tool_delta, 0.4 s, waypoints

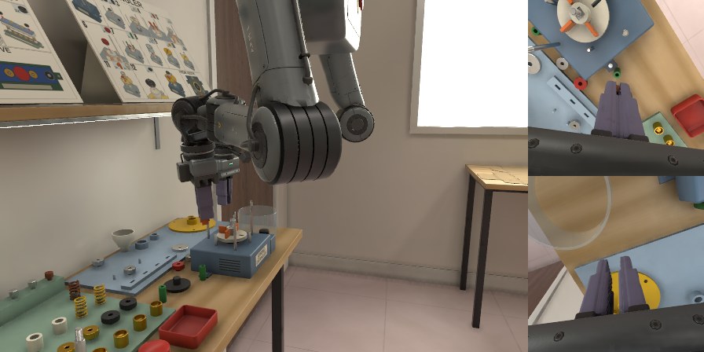R -117 279 1098, 0 100 0, -48 0 -88, 13. L -126 231 803, 6 99 10, 37 7 -93, 3. Base. Camera 383, 0 19 98, 100 1 0

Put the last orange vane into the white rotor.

R500500500500500500500 L580480494494496560497 B500500500
